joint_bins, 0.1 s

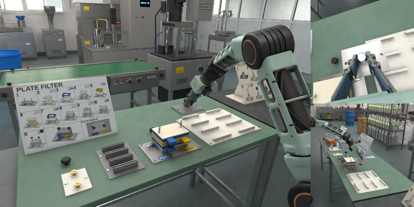R joints 0 31 -30 88 45 37 133, 687 -208 163, 59 -5 -81, -9 -100 -1, 25. Torso joints 301. Base. Camera -54 510 577, 76 -52 -39, -56 -83 2

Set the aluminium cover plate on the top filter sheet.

113 118 123 139 119 124 140 0 128 128 128 128
